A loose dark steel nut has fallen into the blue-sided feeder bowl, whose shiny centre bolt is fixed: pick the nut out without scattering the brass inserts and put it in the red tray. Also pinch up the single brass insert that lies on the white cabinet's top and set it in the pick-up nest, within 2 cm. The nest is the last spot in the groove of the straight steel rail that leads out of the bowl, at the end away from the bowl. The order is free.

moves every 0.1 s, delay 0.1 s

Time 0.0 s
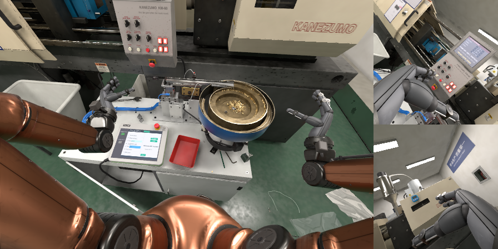C553 R593582338453486587584460538081t513490603i518589604m503590605r489590602e593534257 L445583361563487577577496436081t513510603i518411604m503411605r489410602e430525273

hold
Lm500501500
Li498500500m500516499r500509501
Li496500500m500537488r500536496
Li496500500m501547468r502553473
Li497500500m502535463r502543457
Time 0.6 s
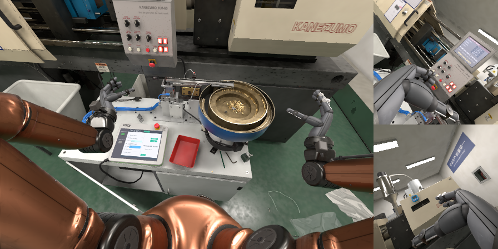C553 R593582338453486587583460538081t513490603i518589604m503590605r489590602e593534257 L445583361563487577577496436073t513510603i515411604m503439599r489435601e430525273

Lm501515474r502520463
hold
Lm500501495r500501494
Lt500499500i500501500m500500496r500499495
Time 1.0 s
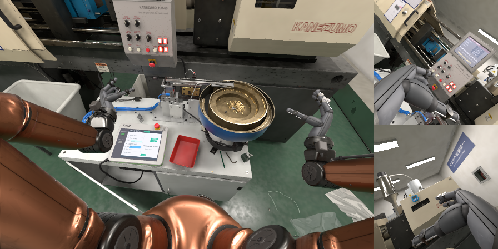C553 R593582338453486587583460538081t513490603i518589604m503590605r489590602e593534257 L445583361563487577577496436061t513511603i513411604m505464566r491467559e430525273

L504503501499502502500t500492501i500509500
L510508503499504506500t500488496i500514493
L517514506498507509500t500486490i500515487
L522518507497510512500t500488487i500511488
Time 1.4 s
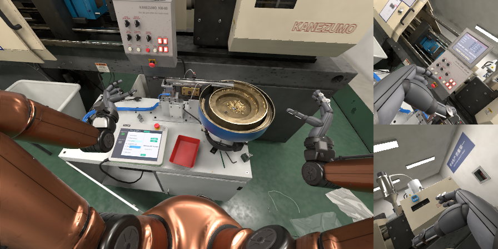C553 R593582338453486587584460538081t513490603i518589604m503590605r489590602e593534257 L449587362568493573573501432040t513498600i513427598m505463563r491466555e431526277

L525519507498511514500t500489490i500510493
L525520506498512514500t501489495i501510498
L525521505499512514500t501490498i501505500
L525521504500512514500t500495499i500505500
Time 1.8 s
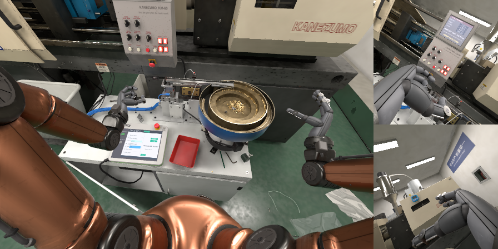C553 R593582338453486587584460538081t513490603i518589604m503590605r489590602e593534257 L459595364578509562561511421022t514486591i514438591m505463563r491466555e433528283

L526520503500513513500i500503500
L526521502500513513500i500502500
L525520501501513513500t500499500
L524520501502513512500t500501500i500501500
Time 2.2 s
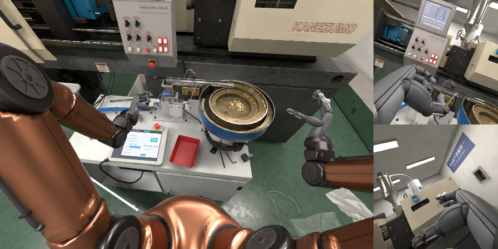C553 R593582338453486587584460538081t513490603i518589604m503590605r489590602e593534257 L471605365585525546541523412017t513482590i514441591m505463563r491466555e436532292

L523520500503514512500t501497500i501505499m500500498r500500499
L523520499503514512500t500499500i500502500m500500499r501500500
L523520498504514512500t501495499i501504499m500500498r500500499
L523520497504514511500t500499500i499497500m500500501r500500501e514510517
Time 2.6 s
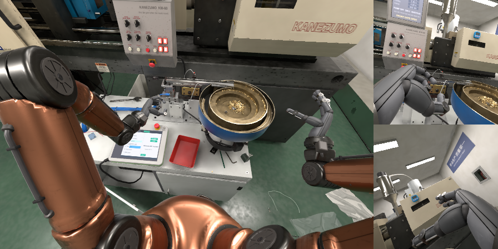C553 R593582338453486587584460538081t513490603i518589604m503590605r489590602e593534257 L481614364587539530517532407014t514480590i514444591m505463561r492466555e439536300

L522520496504514511500
L522520496505514511500i499497501
L520520496506514510500t500501500
L520520495506514509500
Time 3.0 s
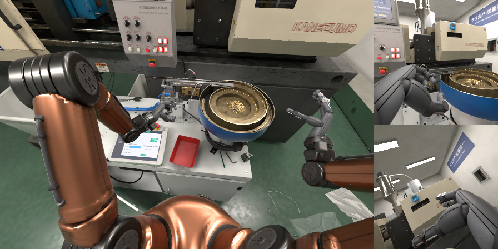C553 R593582338453486587584460538081t513490603i518589604m503590605r489590602e593535257 L491624362584552515491540409014t514479590i514441591m505464562r492466556e445541307

L520520494506514509500
L520520493507514509500
L519519493507515509500
L518519493507515508500
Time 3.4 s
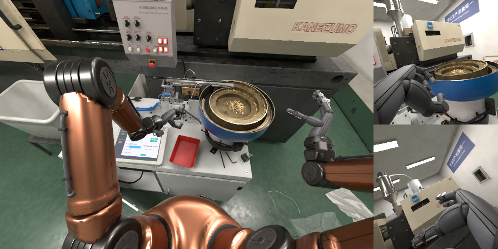C553 R593582338453486587584460538081t513490603i518589604m503590605r489590602e593535257 L499634359578563503466546418015t514480590i514441592m505463562r492466556e450547313

L517520492508515508500
L517520491508515507500e517513510
L517520491508515507500
L516519491508514507500
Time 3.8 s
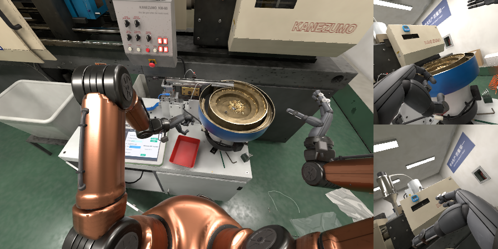C553 R593582338453486587584460538081t513490603i518589604m503590605r489590602e593534257 L507643355570571494443550434015t514480590i514441592m505463562r492466556e457553318

L515519490508514506500
L515520490509515505500
L515520490509516505500
L514520490509515505500
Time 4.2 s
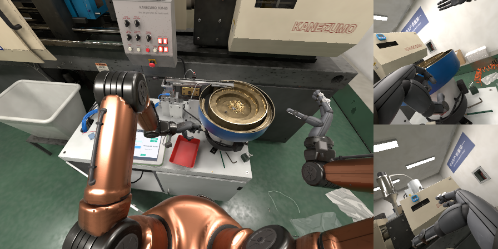C553 R593582338453486587584460538081t513490603i518589604m503590605r489590602e593534257 L514652351561578489426551456015t514480590i514441592m505463562r492466556e463559321

L514520489509515504500
L514521488509515504500
L514523488509515505500
L515526489509515505500e522517503
